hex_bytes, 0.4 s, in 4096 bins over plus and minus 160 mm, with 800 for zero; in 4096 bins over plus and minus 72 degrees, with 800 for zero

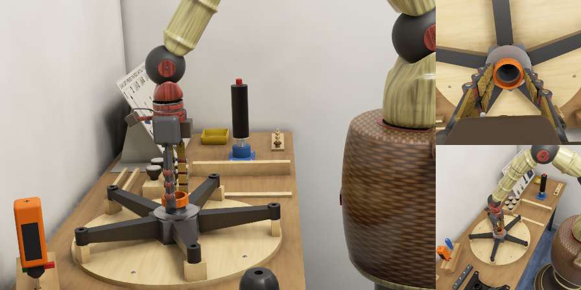R -115 475 1282, 0 100 0, -14 0 -99, 55. Base. Camera 582, -1 28 96, 100 4 0

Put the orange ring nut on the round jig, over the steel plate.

80780189F800800800A99800800800
